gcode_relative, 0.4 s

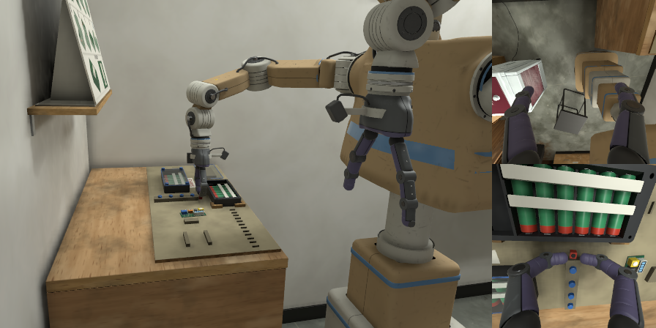R 429 -400 17, 0 11 -99, -2 99 11, 16, tips 0 -17 130, 0 16 131. L 280 253 233, 0 0 -100, 0 -100 0, 126, tips 0 75 146, 0 -74 147. Base. Camera 611 721 413, -27 -93 -25, -96 27 4

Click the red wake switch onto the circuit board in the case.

T1 G91 G1 X0.2 Y0.2 Z-2.3 A0.0 B0.0 C0.0 S4.7
T1 M100 (thumb) 0.0 6.7 0.1
T1 M100 (index) 0.0 -6.4 0.1
